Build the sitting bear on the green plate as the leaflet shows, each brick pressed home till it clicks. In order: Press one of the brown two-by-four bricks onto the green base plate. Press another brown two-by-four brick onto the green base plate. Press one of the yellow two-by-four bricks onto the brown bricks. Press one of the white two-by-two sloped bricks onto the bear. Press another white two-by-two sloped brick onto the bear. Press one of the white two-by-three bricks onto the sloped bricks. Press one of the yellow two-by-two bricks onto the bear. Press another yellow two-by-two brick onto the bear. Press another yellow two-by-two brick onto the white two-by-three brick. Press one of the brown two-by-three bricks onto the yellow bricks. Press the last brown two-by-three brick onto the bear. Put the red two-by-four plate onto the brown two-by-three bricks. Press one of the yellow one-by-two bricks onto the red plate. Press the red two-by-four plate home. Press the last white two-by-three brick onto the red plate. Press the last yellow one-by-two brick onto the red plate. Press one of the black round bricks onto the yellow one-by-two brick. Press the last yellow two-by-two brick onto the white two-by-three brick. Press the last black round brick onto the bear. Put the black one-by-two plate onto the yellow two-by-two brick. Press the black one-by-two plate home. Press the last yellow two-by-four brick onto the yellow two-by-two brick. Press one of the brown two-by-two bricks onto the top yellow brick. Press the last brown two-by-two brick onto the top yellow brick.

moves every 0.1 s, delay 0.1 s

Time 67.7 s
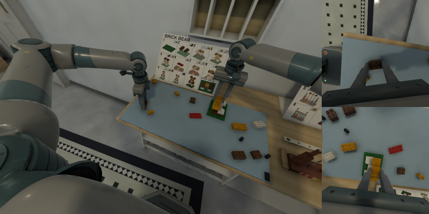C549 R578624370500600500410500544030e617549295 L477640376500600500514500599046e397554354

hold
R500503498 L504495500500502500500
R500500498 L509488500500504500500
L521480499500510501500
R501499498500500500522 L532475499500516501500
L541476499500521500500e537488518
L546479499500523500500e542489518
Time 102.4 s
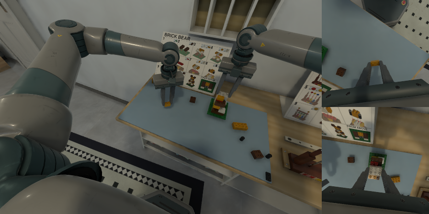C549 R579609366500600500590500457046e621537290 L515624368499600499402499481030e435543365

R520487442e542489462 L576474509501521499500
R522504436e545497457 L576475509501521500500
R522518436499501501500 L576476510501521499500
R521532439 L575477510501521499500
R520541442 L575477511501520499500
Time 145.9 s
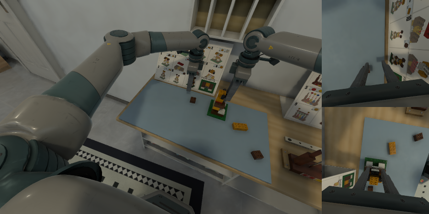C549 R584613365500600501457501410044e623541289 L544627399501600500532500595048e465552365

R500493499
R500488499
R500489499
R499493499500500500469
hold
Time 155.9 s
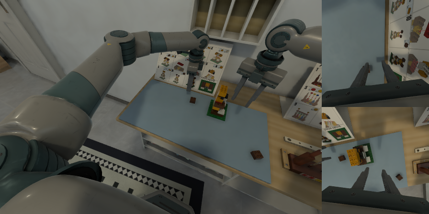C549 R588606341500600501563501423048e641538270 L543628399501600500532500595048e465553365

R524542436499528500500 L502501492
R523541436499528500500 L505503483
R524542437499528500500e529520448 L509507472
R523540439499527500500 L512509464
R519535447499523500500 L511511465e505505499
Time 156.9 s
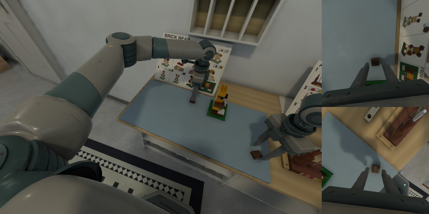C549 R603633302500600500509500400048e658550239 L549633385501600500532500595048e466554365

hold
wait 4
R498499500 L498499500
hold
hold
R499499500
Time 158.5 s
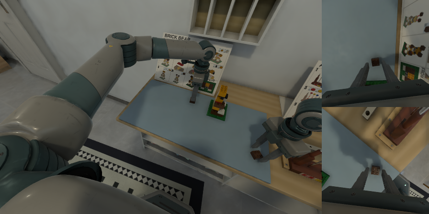C549 R603638303500600500509500400048e658554240 L548633385501600500532500595048e465554365

R499503499500500500460
R499501499500500500460
R499501500500500500466
R499501500
hold
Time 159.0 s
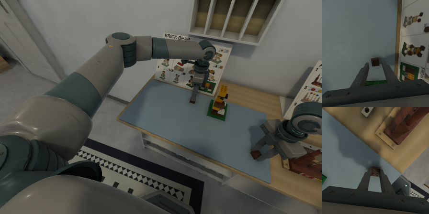C549 R603640303500600500509500400030e658555240 L548633385501600500532500595048e466554365

hold
R496491506500502500500
R492481515500504500500
R484468531500508500500
R476459544500511500500
R470455554500514500500e475476554
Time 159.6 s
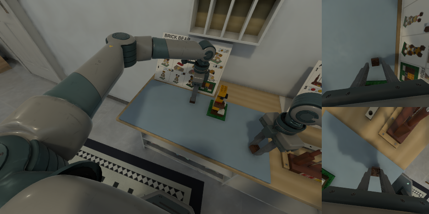C549 R599632311500600500501500400030e655551248 L548633385501600500532500595048e465554365

R468453559500515499500e470473557
R468453561500515499500e464473559
R467452561501515500500
R467452561501516500500
R467453561501516500500
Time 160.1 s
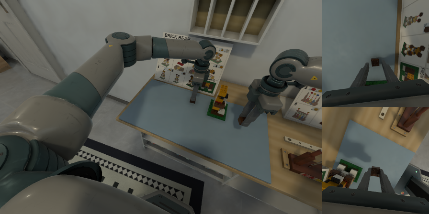C549 R587613335500600500480500402030e641540270 L548632385501600500532500595048e466554365

R467456562501516500500
R467462561501516500500
R471475553501514500500
R477488543501511500500
R486496527501507499500
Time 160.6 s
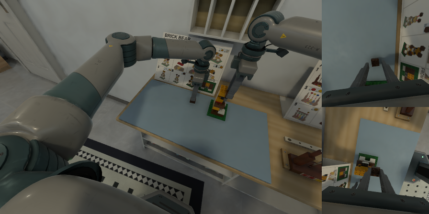C549 R575600358500600499460499408030e623533288 L548633385501600500532500595048e466554365

hold
hold
hold
hold
hold
hold
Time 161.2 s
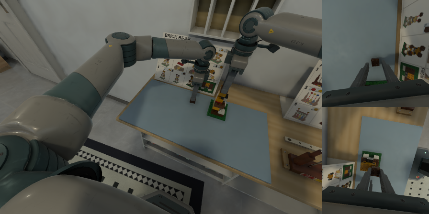C549 R573600362500600500457501410030e620533290 L548633385501600500532500595048e466554365

hold
hold
R500499498
R501500498
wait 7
R499500499 L499510499500501500500
R499502499 L499520499
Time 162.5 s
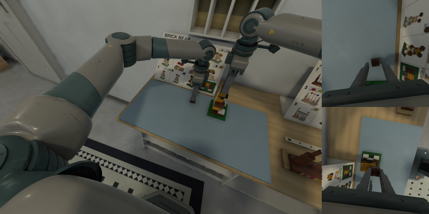C549 R574600362500600500457500410030e620533290 L548633385501600500532500595048e466554365

R500503499 L499522499
R500504499 L500516499
R500504499 L500508499
R500505498 L500503499501500500460
R500506498 L500502499501500500460
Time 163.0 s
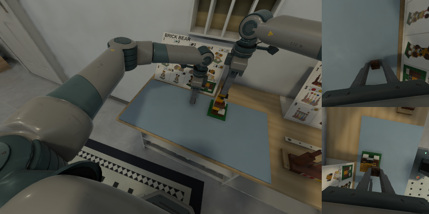C549 R574602362500600500457500410030e620534290 L548639385501600499533500594048e466558364

R500508499 L500502499500500500463
hold
hold
R500505499
hold
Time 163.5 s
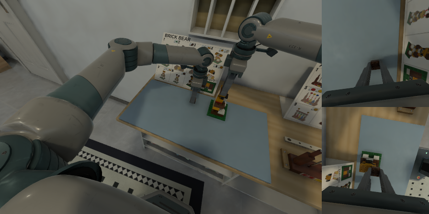C549 R574603362500600501457501410030e621535291 L549640385501600499533500594030e466559365

hold
hold
hold
R500502499
R500500499
R500499499
R500499499500500500514
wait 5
R500498499 L500500499
R501490498 L503491498
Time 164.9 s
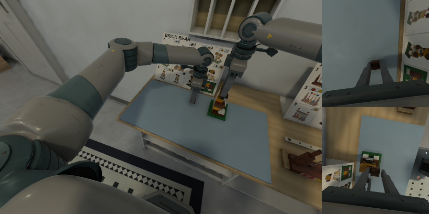C549 R574603362500600501457501410044e621535290 L548640385501600500533500594030e466559365

R504482496 L508478497500501500500
R514479490 L517460495500502500500
R527480482 L525446492501503500500
R540487474 L532438490501503500500e532465493
R548495470 L535436490500503501500
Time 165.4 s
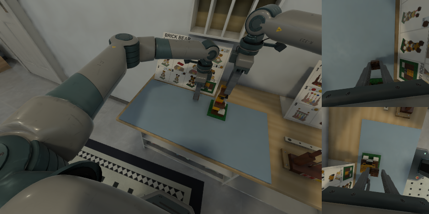C549 R579596358501600501457501410044e626531285 L554627383501600500535500594030e472551363

R552500467 L536435490500503501500
R554502466 L537436490500503500500
R554503466 L539440489500504500500
R552504467 L542447488500504500500
R544506472e525504466 L540464488500504500500
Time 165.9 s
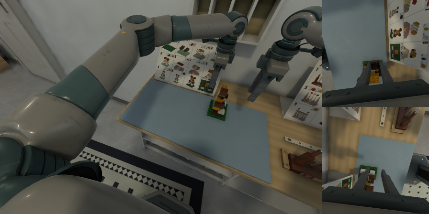C549 R600597346500600501457501410044e641533268 L569602380500600499539501592030e489538357

R534508478499500500500e518506475 L534480490501503500500
R520506486e510505486 L521492493
Re504502494 L510497497501501499500
hold
hold
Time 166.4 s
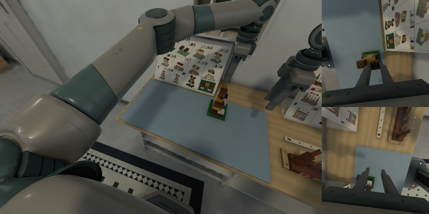C549 R611599339500600500457500410044e646534261 L580595377500600500542500591030e498535353

hold
hold
hold
L498499499
hold
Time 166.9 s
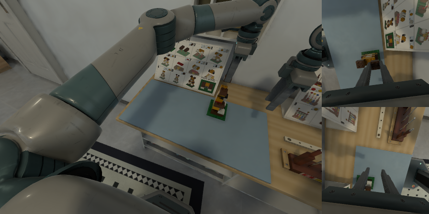C549 R611599339500600500457500410044e646534261 L580595377500600500543500591030e498535352

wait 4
R498498500
hold
hold
R498499500
hold
hold
hold
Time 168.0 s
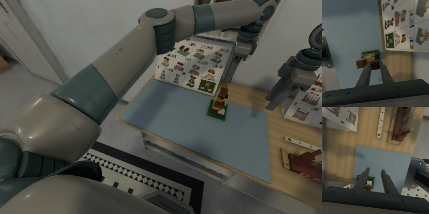C549 R611599339500600500457500410044e646534261 L580595377500600500542500591030e498535353

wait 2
L499506499
L498512499
L498516499e502509501
L498514500e502506500
L499511500
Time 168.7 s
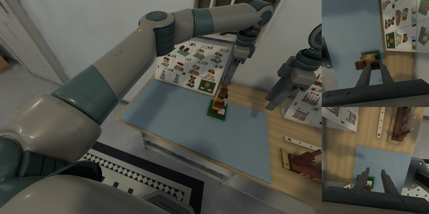C549 R611599339500600500457500410044e646534261 L580600377500600500542500591030e498537353

L499507499
L499505499
L498505499
L498507499
L499508499
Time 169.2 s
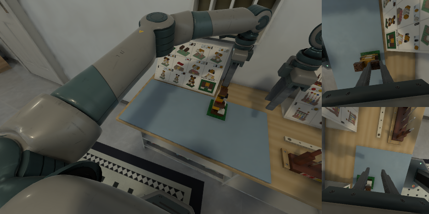C549 R611599339500600500457500410044e646533261 L580602377500600500543500590030e498538353

L499508499
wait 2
L499502499
L499500499
hold
L499500499500500500518
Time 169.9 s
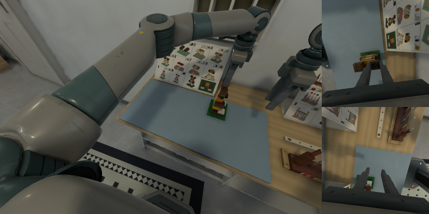C549 R611599339500600500457500410044e646534262 L580602377500600500543500590030e498538353

hold
hold
L498497500
hold
L498498500
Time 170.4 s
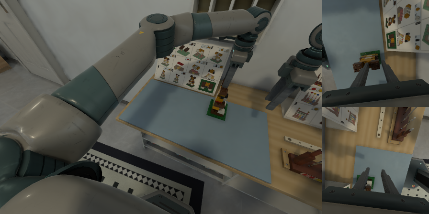C549 R611599339500600500457500410044e646533261 L580603377500600500543500590048e498538353

L498497499
L498489499
L496478499
L486469499
L473466499
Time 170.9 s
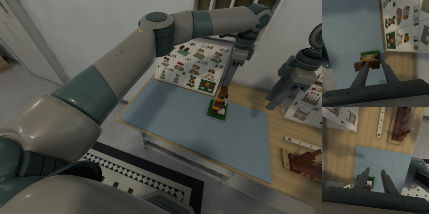C549 R611599339500600500457500410044e646533261 L580599377500600500543500590048e496536353

L456470499
L444476498e444485519
L435482498
L434484498
L442487497
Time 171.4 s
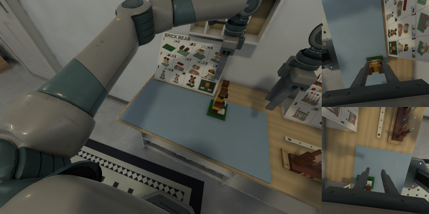C549 R611599339500600500457500410044e646534261 L561588377501600501542499591048e474530361

L454489498
L471493498
L485496499
hold
hold
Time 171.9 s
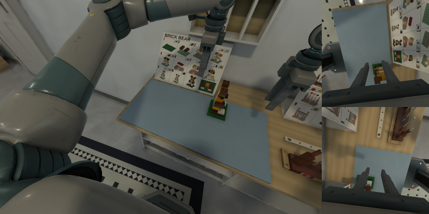C549 R611599339500600500457500410044e646534261 L547585376501600500543499590048e463529363

hold
hold
hold
hold
hold
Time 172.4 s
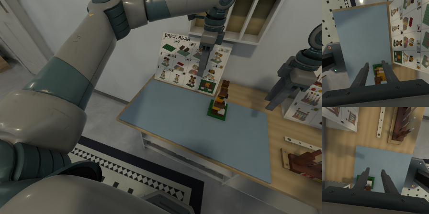C549 R611599339500600500457500410044e646534261 L547585376500600500543500590048e463529363

hold
hold
hold
hold
hold
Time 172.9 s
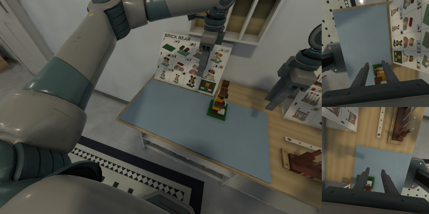C549 R611599339500600500457500410044e646534261 L547585376500600500543500590048e463529363

done
